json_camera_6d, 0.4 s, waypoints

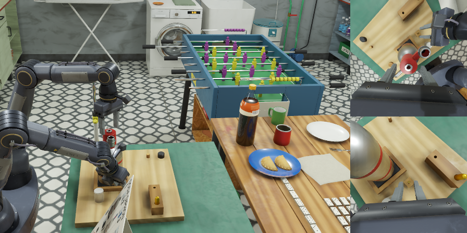R -210 259 1543, 19 59 78, 88 25 -40, 28. L -255 43 1559, -5 89 46, -58 34 -74, 64. Base. Camera 1041, 5 -89 -46
{"right": {"position": [-0.210, 0.259, 1.543], "rotation": [0.433, -0.767, 0.473, 0.881, 0.251, -0.401], "gripper": 0.028}, "left": {"position": [-0.255, 0.043, 1.559], "rotation": [0.810, 0.305, -0.501, -0.584, 0.343, -0.736], "gripper": 0.064}, "base": [0.000, 0.000, 0.000]}

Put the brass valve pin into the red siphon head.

{"right": {"position": [-0.209, 0.259, 1.543], "rotation": [0.433, -0.767, 0.473, 0.881, 0.251, -0.401], "gripper": 0.028}, "left": {"position": [-0.256, 0.074, 1.575], "rotation": [0.817, 0.296, -0.495, -0.575, 0.351, -0.739], "gripper": 0.064}, "base": [0.000, 0.000, 0.000]}
